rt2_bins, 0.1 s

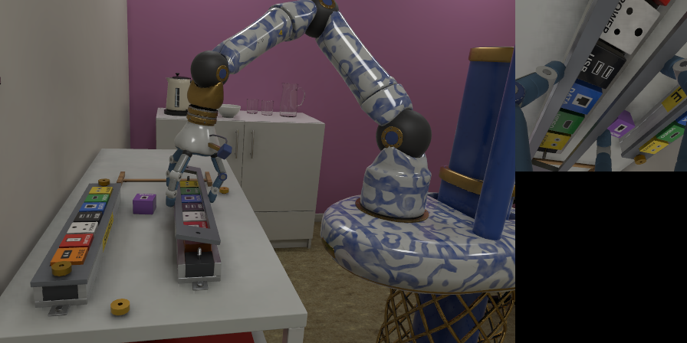R 509 -61 934, 14 -1 -99, 99 -6 14, 104, tips 0 -47 149, 56 37 146, -55 36 146. Base. Camera 601 730 1214, -28 -92 -28, -96 27 6

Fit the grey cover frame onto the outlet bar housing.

0 128 131 130 132 139 128 95 128 128 128 128 128 128 128 128 128 128 128 128
